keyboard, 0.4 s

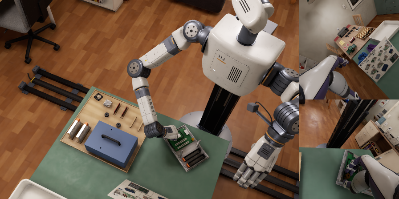R 142 1449 630, 1 100 0, 93 -1 36, 19, tips 15 30 124, 24 64 126, 6 63 125, -10 40 66, -21 39 59. L 335 884 286, 0 100 0, 62 0 79, 96, tips 15 12 123, 21 -106 124, 4 -106 125, -13 -107 122, -28 -104 102. Base. Camera 1487, 2 86 51, 100 -3 0

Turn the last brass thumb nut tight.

R> d1 w1 e1 x12 thumb 0 6 0 index 0 -9 0 middle 0 -6 0
